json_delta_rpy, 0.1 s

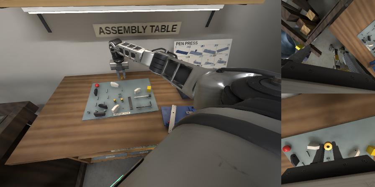R 602 -273 933, 1 0 -100, -50 -87 0, 25. L 437 362 1250, 0 0 -100, 0 -100 0, 110. Base. Head -38 48. Camera 102 -49 1344, 53 -41 -74, -62 -79 0

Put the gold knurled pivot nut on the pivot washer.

{"right": {"grip": 0.01}}
